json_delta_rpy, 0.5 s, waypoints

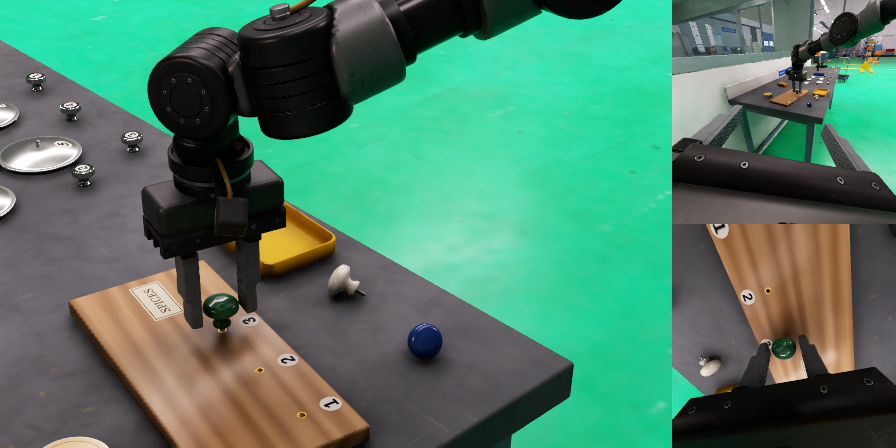R 647 -525 43, 0 0 -100, 98 -21 0, 41. L 442 82 206, 44 -89 -7, -87 -41 -26, 110. Camera 1110 163 586, -57 -66 -49, -75 66 0

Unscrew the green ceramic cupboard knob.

{"right": {"position": {"x": 0.3, "y": 0.2, "z": -0.4}, "rotation": {"roll": 0.0, "pitch": 0.0, "yaw": -58.5}, "grip": 0.23}, "left": {"position": {"x": 0.0, "y": -0.1, "z": 0.1}}}
